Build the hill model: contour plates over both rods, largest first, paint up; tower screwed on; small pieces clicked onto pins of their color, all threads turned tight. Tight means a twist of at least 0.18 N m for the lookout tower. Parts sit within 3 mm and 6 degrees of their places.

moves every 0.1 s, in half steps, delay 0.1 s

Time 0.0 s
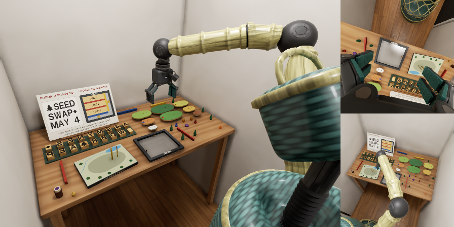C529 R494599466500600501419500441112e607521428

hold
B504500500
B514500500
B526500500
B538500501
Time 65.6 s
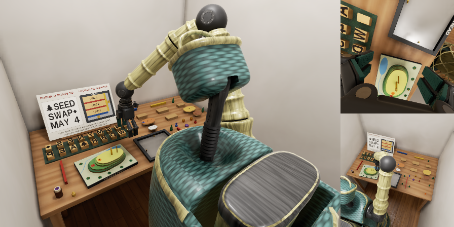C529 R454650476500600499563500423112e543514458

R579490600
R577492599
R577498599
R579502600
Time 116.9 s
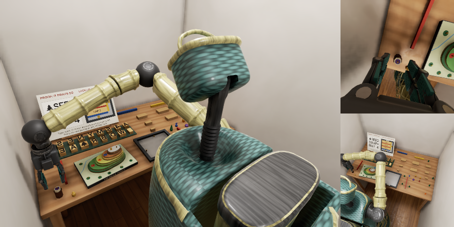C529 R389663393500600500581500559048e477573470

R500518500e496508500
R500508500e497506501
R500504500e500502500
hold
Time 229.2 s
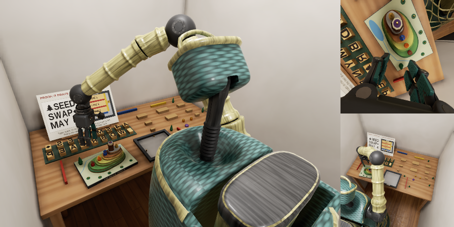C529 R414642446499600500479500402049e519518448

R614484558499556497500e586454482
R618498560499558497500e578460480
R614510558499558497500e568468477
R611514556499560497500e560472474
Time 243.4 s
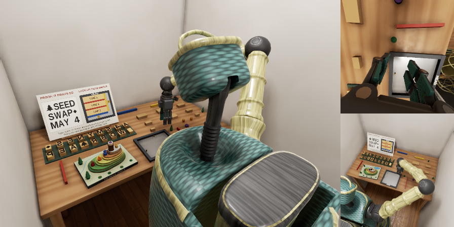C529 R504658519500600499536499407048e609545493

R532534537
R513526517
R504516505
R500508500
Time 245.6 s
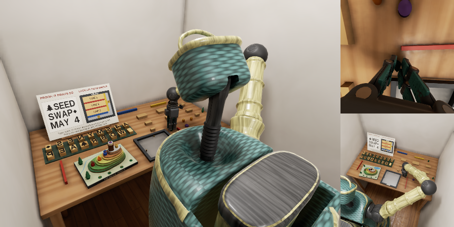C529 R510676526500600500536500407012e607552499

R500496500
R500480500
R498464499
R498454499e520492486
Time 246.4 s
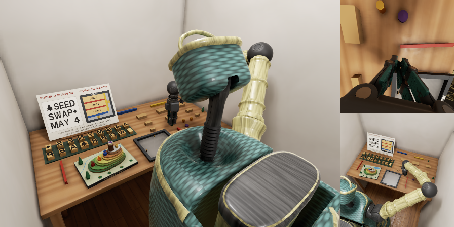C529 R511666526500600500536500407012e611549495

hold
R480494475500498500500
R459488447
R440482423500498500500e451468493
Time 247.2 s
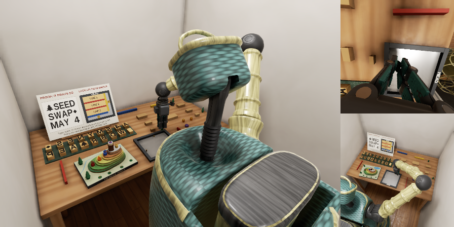C529 R493661504501600501538501408012e596540493

R426478403
R425478405499496502500e421468476
R425478405499496502500e421472476
R426478403e419474473
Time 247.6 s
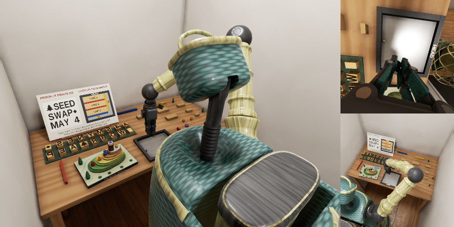C529 R475656480501600501541500409012e574530486

R426478403497496501500e419474468
R424476402e420478466
R423476404499496502500e418480465
R425478405499496502500e419484464
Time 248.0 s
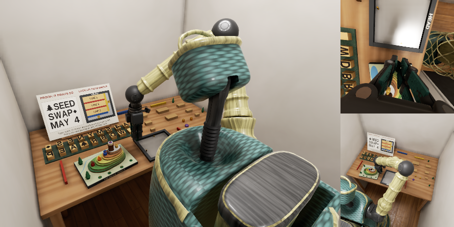C529 R459651459501600501544500410012e555524478

R425480405499496502500e420486459
R425492405e413492458
R425506405497496501500e407498457
R428526409e400508457
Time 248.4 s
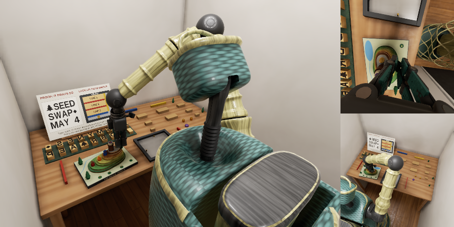C529 R443650438501600500546500411012e536522468

R430542412499498502500e396514457
R434552417499498502500e398520456
R443554426499498502500e407524457
R460552450499498502500e428522469
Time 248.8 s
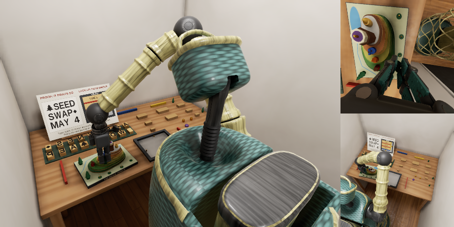C529 R429660420501600500547500412012e514526458

R478546474e451518481
R491532492e474512492
R497518498e488508498
R498508499e496504500
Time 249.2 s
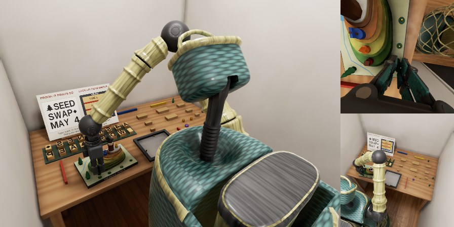C529 R426668417500600500548499412012e506529455

R500504500e497502501
hold
R500500500
hold
hold
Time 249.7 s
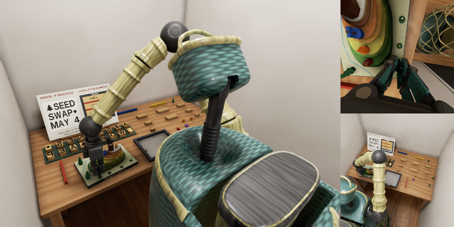C529 R426668417500600500548500412012e506529455

hold
R501504498
R501508498
R501510498
R501508498
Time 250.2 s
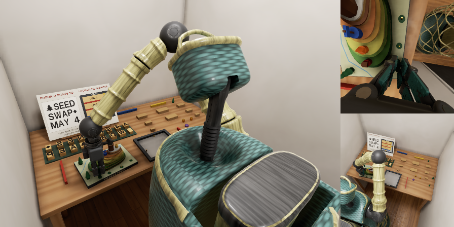C529 R426670416500600500548500412012e505529455

R500508500
R500508500
hold
R500502500
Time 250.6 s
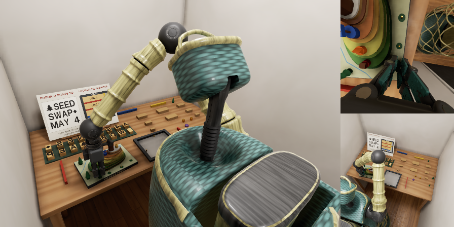C529 R426671416500600500548500412012e504530455

hold
hold
R500506500
R500512500
R500514500
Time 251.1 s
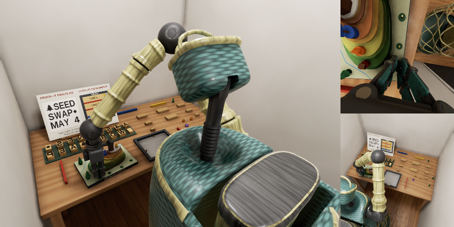C529 R426672416500600500548500412012e504530455

R500514500
hold
hold
hold
R500506500
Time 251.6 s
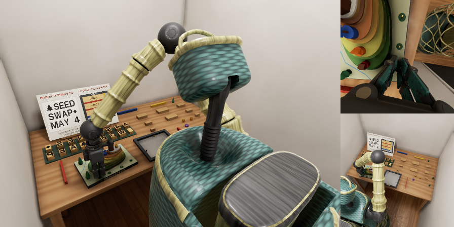C529 R426672417500600500548500412012e503530454

R500498500
hold
R501496498
hold
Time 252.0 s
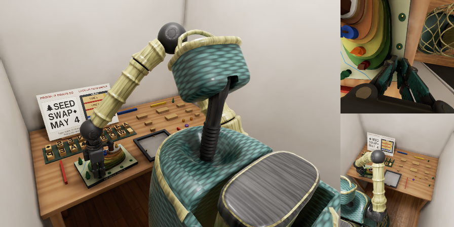C529 R426672417500600500548500412012e504530454

hold
R500498500500500500513
R500494500
R500470500
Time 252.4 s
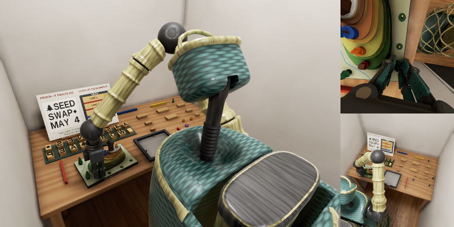C529 R426672417500600500548500412025e504530454

R504442505500500500523e540482515
R520418518e568474527
R536408534
R552414550
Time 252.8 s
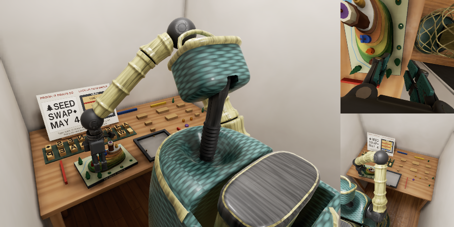C529 R430655421499600500548500412048e518524458

R563428559
R568440563
R564452561e597492539
R554466551
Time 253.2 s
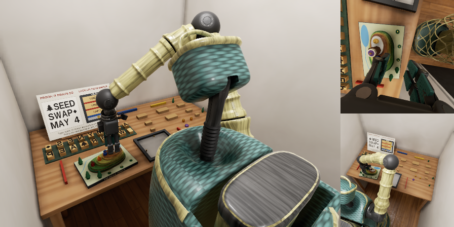C529 R444642433499600500548500412048e541519466

R540480539
R520492521
hold
R500502500
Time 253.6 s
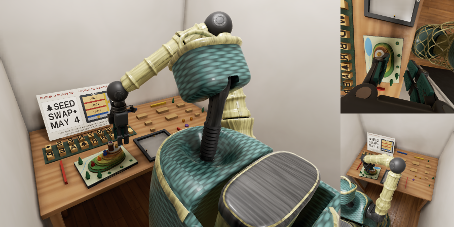C529 R449639439499600500548500412048e548519469

R500500500
hold
R501500503500502500500
R502504508499506497500
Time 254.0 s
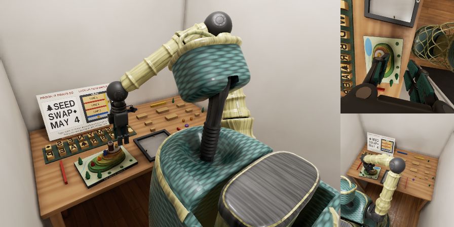C529 R449639439500600500547500412048e548519469

R506508517499514497500
R509512528499522497500
R512514536499530497500
R515518547498538495500
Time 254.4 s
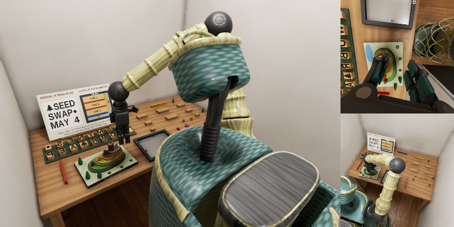C529 R451641445502600499533498406048e549519469

R519520556498544495500e504492489
R524520567498550495500e506488485
R532518573501556494500
R537520581501562494500
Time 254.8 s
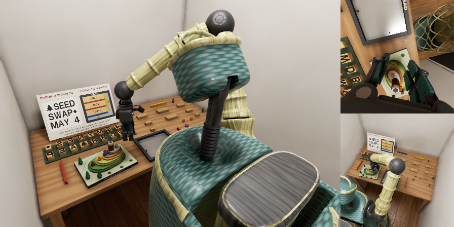C529 R457646459505600496496496400048e551517467

R542520588501568494500
R550518595502574492500
R559514600504578493500
R566510604506580494500
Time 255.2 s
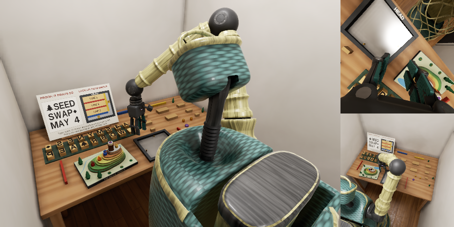C529 R467650480507600493444498417048e554515465

R573508606506582494500
R582506606506586494500
R590500606507586495500
R595494604509586496500
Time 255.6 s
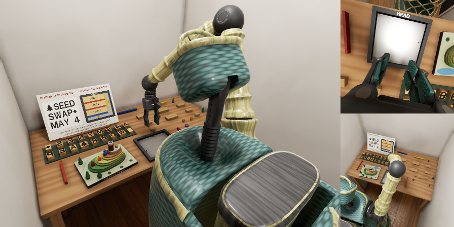C529 R485651503505600492406503467048e558512461

R602490599508584498500
R606488592506580497500
R611486584506576497500
R613484576507572495500
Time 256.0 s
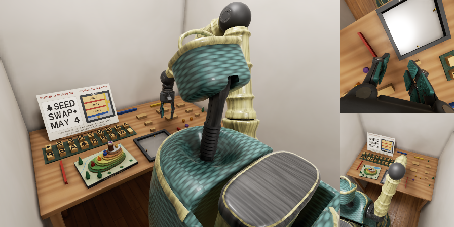C529 R508649523502600494404504527048e562510457

R612482566505566496500e498490478
R610482557505562496500
R606482548504558498500
R597480539505552498500
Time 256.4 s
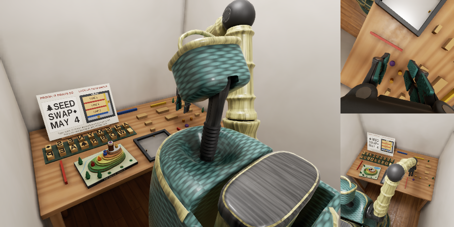C529 R529645535501600496424504565048e563509455

R590480532505546498500
R578482525504540498500
R567484519504534497500e492496491
R557486516503528499500e492496491
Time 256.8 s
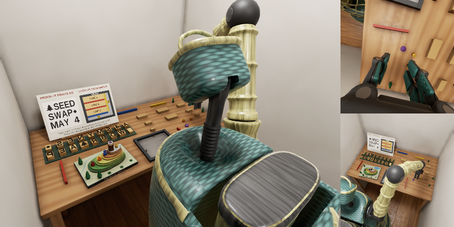C529 R550641542500600499452501588048e566507452

R544486511503522499500e496496495
R530490508501516498500e498498496
R516494504501508498500e497500498
R506498501
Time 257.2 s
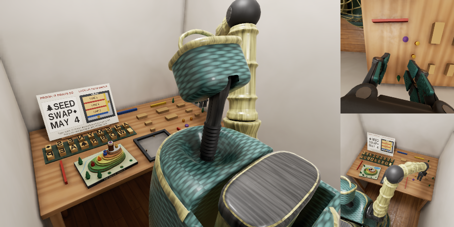C529 R557639544500600500464500593048e566507451

hold
hold
hold
R519516520
R544536541
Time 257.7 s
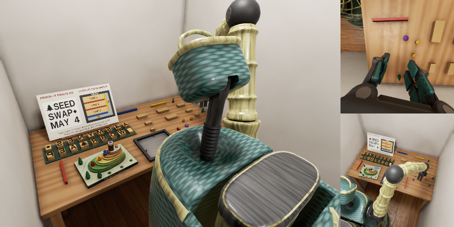C529 R557639544500600500464500593048e565506451

R562554560
R571564570
R570566567
R564566561e543550575
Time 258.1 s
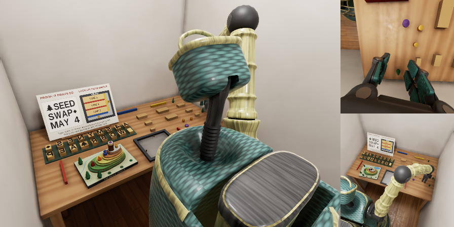C529 R571651558500600499463501593048e573517469

R546560544
R527552525
R511532509
R500514500
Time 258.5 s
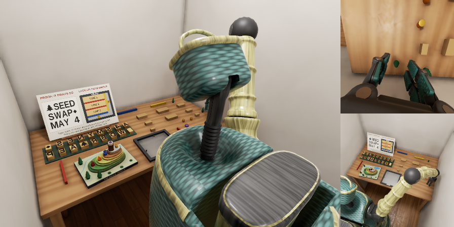C529 R580663567500600499463501593048e578523479

R499506497
R498504499
hold
R498500499
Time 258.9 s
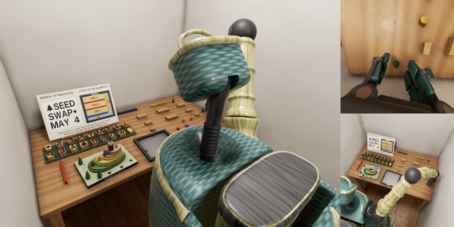C529 R580665567500600500464500593048e578525480

hold
hold
hold
R498526499500502500482
R498550499
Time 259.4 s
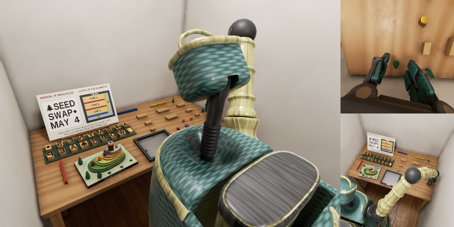C529 R580667567500600500464500593045e578526481

R500554500
R500538500
R499516497
hold
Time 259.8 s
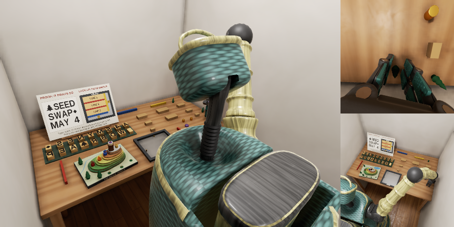C529 R580676567500600500464500593030e578530486

hold
R498500499502500501470
hold
R499498497500500500500
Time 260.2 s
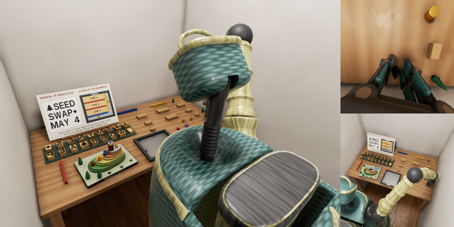C529 R580676567500600500464500593016e578530486

hold
R500496500
R500480500
R500464500
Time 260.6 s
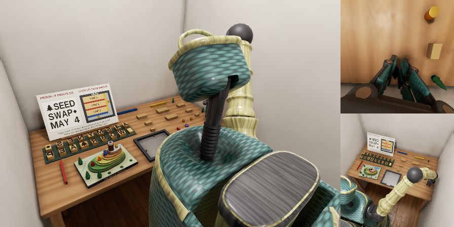C529 R580675567500600500464500593015e578529485

R498452499
R498452499e505480475
R500472500
hold
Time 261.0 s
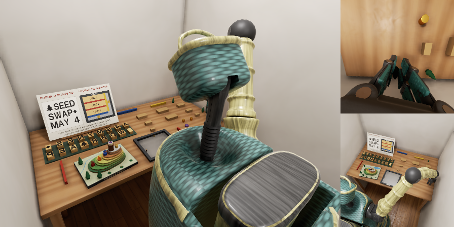C529 R580666567500600500464500593015e578525480

R500500500
hold
hold
hold
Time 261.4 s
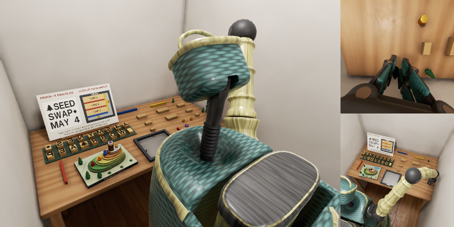C529 R580666567500600500464500593015e578525480

hold
R499498497
hold
R498498499
hold
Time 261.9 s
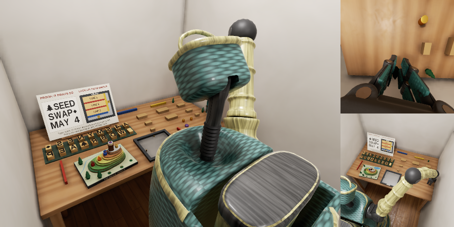C529 R580666567500600500464500593015e578525480

hold
R477494476500492500500
R451490449500482500500
R430484428500474500500
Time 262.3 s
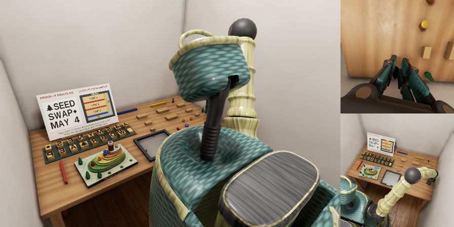C529 R575666562500600500459500591015e576522477

R418482417500468500500
R415484411500464500500e483462445
R413484410499460502500e489464446
R413482410497458501500e488468447
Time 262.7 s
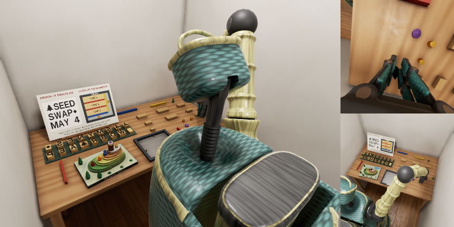C529 R557662543500600501436499577015e571514465

R410482410497458501500e487470449
R410484410499456502500e489474450
R412484411499454502500e492476454
R413486410499454502500e491480458
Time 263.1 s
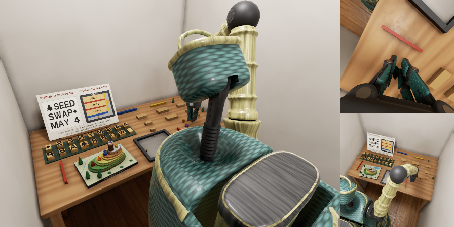C529 R538659524500600501415500552015e567508454

R412490411499454502500e491482463
R410494410497452501500e490488469
R410496410497450501500e487490474
R410496410499450502500e487490479
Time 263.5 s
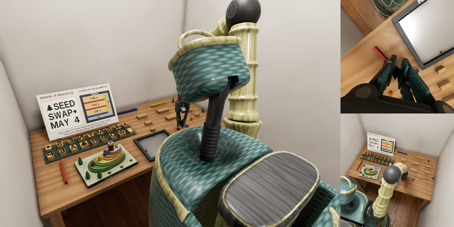C529 R519658504501600500402501519015e563504446

R413496410499452502500e487492483
R412496411499452502500e483496486
R412498411498450503500e481498489
R410498410496450502500e477500492
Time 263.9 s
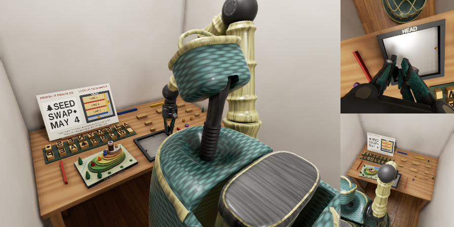C529 R500657485501600501402501482015e557503441

R410498410497452501500e473502494
R410500410499454502500
R410504410499454502500
R410506410497454501500
